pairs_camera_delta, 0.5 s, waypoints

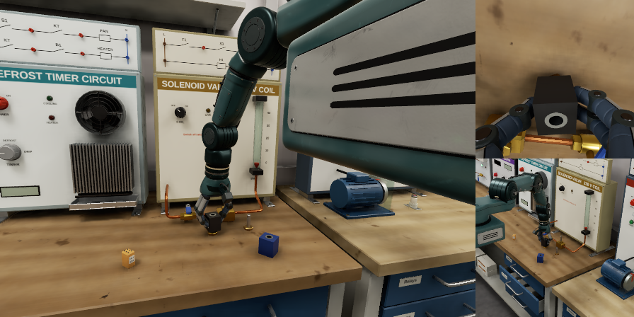R -65 162 630, -10 95 29, -88 5 -46, 26, tips 0 -20 122, 10 21 123, -10 21 123. Camera 313, 3 -98 -18

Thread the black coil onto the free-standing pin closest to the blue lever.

position x=+0 y=+16 z=+1 grip=-15 thumb thumb_x=+0 thumb_y=+24 thumb_z=-11 index index_x=+0 index_y=-20 index_z=-7 middle middle_x=+0 middle_y=-20 middle_z=-7
